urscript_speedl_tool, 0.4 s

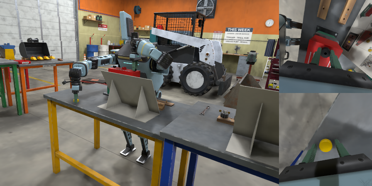R -456 470 1366, -1 100 0, -24 0 97, 60. L -26 233 1539, -1 100 0, -45 0 -89, 29. Base. Camera 1269, 2 27 96, 100 -6 0

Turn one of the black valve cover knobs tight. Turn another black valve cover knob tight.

speedl(in_tool([0.000, 0.000, 0.000, 0.00, 0.00, 0.00]), a=5) # right
rq_move(117) # right
speedl(in_tool([0.000, 0.000, 0.000, 0.00, 0.00, -0.12]), a=5) # left
rq_move(158) # left
set_base([0.000, 0.000, 0.000])
